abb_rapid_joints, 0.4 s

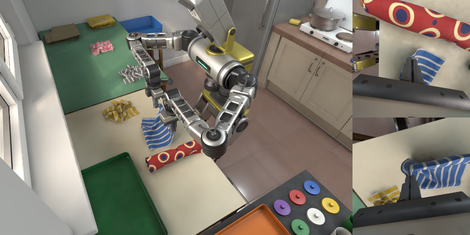R joints 85 38 -92 127 84 -88 88, 319 -102 108, 0 0 -100, -2 100 0, 1. L joints 82 34 -92 126 81 -89 3, 313 85 92, 0 0 -100, 100 2 0, 3. Torso joints 374. Base. Camera 645 728 919, -33 -61 -72, -88 47 0
T_ROB_R: MoveAbsJ [85.0,38.2,-91.7,127.4,83.7,-88.4,88.3], vmax, fine, tool0;
T_ROB_R: g_MoveTo 1.5;
T_ROB_L: MoveAbsJ [81.7,34.0,-92.0,126.0,80.7,-88.9,3.1], vmax, fine, tool0;
T_ROB_L: g_MoveTo 2.6;
Set_torso [374.1];
Set_base [0.0,0.0,0.0];

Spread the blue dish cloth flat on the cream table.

T_ROB_R: MoveAbsJ [83.4,38.3,-93.0,129.4,81.3,-87.7,90.4], vmax, fine, tool0;
T_ROB_R: g_MoveTo 0.0;
T_ROB_L: MoveAbsJ [80.2,33.9,-93.4,127.6,78.3,-88.2,5.1], vmax, fine, tool0;
T_ROB_L: g_MoveTo 5.7;
Set_base [-0.2,0.0,0.0];
